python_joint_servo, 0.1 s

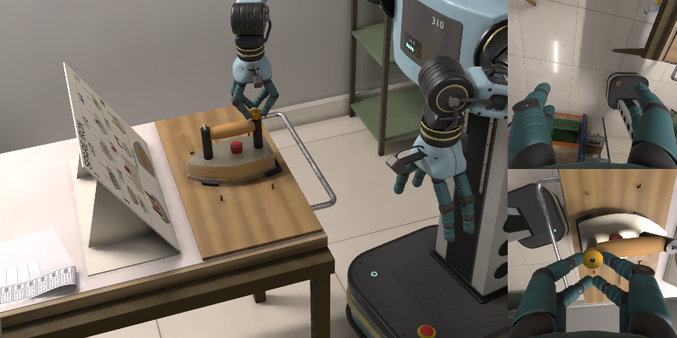R joints 97 51 -93 111 -86 90 -105, 444 -183 152, 0 0 -100, 96 -27 0, 20, tips 18 -18 131, 19 19 131, -19 7 127, -19 -6 127. L joints 149 76 -130 102 106 -105 113, 412 410 278, 0 0 -100, 0 -100 0, 112, tips 19 66 131, 19 -66 131, -19 -66 131, -19 66 131. Torso joints 580. Base. Camera 1033 1129 1057, -32 -73 -60, -90 44 -6
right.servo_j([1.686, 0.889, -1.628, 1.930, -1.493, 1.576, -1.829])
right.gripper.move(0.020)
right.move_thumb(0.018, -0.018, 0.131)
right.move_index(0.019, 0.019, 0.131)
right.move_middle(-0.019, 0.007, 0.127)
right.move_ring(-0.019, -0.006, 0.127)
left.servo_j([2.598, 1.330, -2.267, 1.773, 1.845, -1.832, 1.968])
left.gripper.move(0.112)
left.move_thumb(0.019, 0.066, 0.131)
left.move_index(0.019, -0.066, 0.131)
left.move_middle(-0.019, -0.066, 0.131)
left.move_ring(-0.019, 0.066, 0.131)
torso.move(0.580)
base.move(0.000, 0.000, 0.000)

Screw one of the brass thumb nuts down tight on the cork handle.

right.servo_j([1.707, 0.889, -1.645, 1.971, -1.480, 1.568, -1.093])
right.gripper.move(0.005)
right.move_thumb(0.018, -0.006, 0.127)
right.move_index(0.019, 0.001, 0.125)
right.move_middle(-0.019, 0.002, 0.125)
right.move_ring(-0.019, -0.001, 0.125)
left.servo_j([2.599, 1.330, -2.267, 1.772, 1.846, -1.833, 1.968])
